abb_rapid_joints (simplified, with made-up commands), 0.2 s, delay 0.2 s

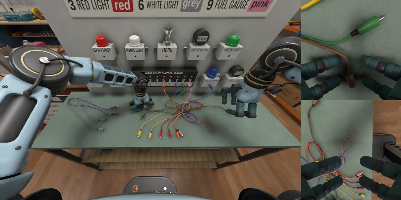R joints 115 80 -96 122 -76 103 48, 376 -320 174, -1 0 -100, -100 8 1, 26, tips 19 -21 109, 19 21 109, -19 21 109, -19 -21 109. L joints 110 7 -134 79 -57 57 162, 512 50 -5, 0 0 -100, -31 95 0, 32, tips 19 24 109, 19 -24 109, -19 -23 109, -19 26 110. Torso joints 644. Base. Head 0 48. Camera 133 -1 502, 67 0 -75, 0 -100 0
T_ROB_R: MoveAbsJ [114.8,80.0,-96.3,122.1,-76.5,103.2,48.3], v10, fine, tool0;
T_ROB_R: g_MoveTo 25.6;
T_ROB_R: Set_thumb [18.6,-20.9,109.0];
T_ROB_R: Set_index [18.6,20.9,109.1];
T_ROB_R: Set_middle [-18.6,20.7,109.1];
T_ROB_R: Set_ring [-18.6,-20.6,109.1];
T_ROB_L: MoveAbsJ [110.1,7.3,-133.7,78.8,-57.1,57.2,161.7], v10, fine, tool0;
T_ROB_L: g_MoveTo 32.1;
T_ROB_L: Set_thumb [18.6,24.3,109.3];
T_ROB_L: Set_index [18.6,-24.0,109.2];
T_ROB_L: Set_middle [-18.6,-23.5,109.2];
T_ROB_L: Set_ring [-18.6,25.8,110.0];
Set_torso [643.7];
Set_base [0.0,0.0,0.0];
Set_head [-0.1,48.0];

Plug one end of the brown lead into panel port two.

T_ROB_R: MoveAbsJ [114.8,80.1,-96.3,122.2,-76.5,103.2,48.3], v10, fine, tool0;
T_ROB_R: g_MoveTo 25.5;
T_ROB_R: Set_index [18.6,20.8,109.1];
T_ROB_R: Set_middle [-18.6,20.5,109.6];
T_ROB_R: Set_ring [-18.6,-20.4,109.5];
T_ROB_L: MoveAbsJ [110.1,6.9,-134.0,78.5,-56.6,57.1,164.1], v10, fine, tool0;
T_ROB_L: g_MoveTo 32.3;
T_ROB_L: Set_thumb [18.6,24.5,109.2];
T_ROB_L: Set_index [18.6,-24.0,109.0];
T_ROB_L: Set_middle [-18.6,-24.0,109.4];
T_ROB_L: Set_ring [-18.6,24.7,109.0];
Set_base [0.1,0.0,0.0];
